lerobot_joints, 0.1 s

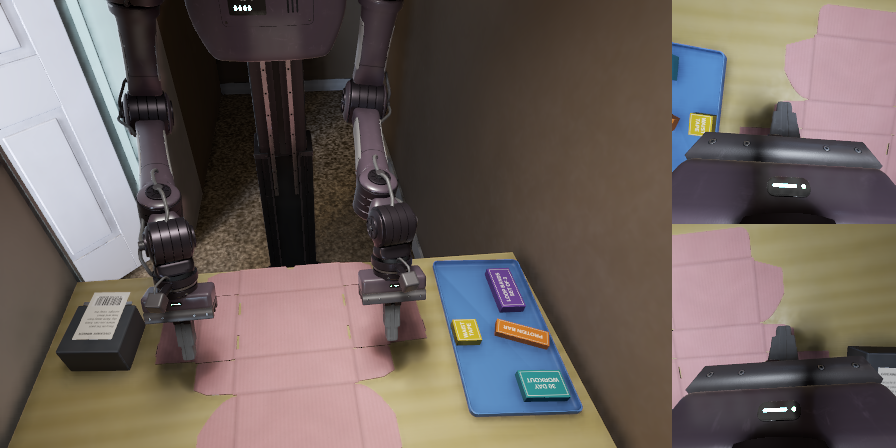R joints 1 9 -14 90 -6 -63 22, 533 -179 136, 42 0 -91, 0 -100 0, 0. L joints -1 -6 -4 89 17 -62 -13, 534 181 137, 42 0 -91, 0 -100 0, 0. Torso joints 937. Base. Camera 954 27 824, -72 9 -69, 11 99 1
{"right_j1.pos": 0.6, "right_j2.pos": 9.3, "right_j3.pos": -14.1, "right_j4.pos": 89.6, "right_j5.pos": -5.5, "right_j6.pos": -63.4, "right_j7.pos": 21.5, "right_grip.pos": 0, "left_j1.pos": -1.1, "left_j2.pos": -6.3, "left_j3.pos": -4.4, "left_j4.pos": 89.2, "left_j5.pos": 16.6, "left_j6.pos": -62.3, "left_j7.pos": -13.4, "left_grip.pos": 0, "t1.pos": 937.5, "forward.pos": 0.0, "left.pos": 0.0, "turn_left.pos": 0.0}

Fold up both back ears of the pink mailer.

{"right_j1.pos": 0.4, "right_j2.pos": 9.3, "right_j3.pos": -14.1, "right_j4.pos": 89.8, "right_j5.pos": -5.5, "right_j6.pos": -63.4, "right_j7.pos": 21.6, "right_grip.pos": 0, "left_j1.pos": -1.3, "left_j2.pos": -6.3, "left_j3.pos": -4.4, "left_j4.pos": 89.5, "left_j5.pos": 16.6, "left_j6.pos": -62.3, "left_j7.pos": -13.4, "left_grip.pos": 0, "t1.pos": 937.5, "forward.pos": 0.0, "left.pos": 0.0, "turn_left.pos": 0.0}
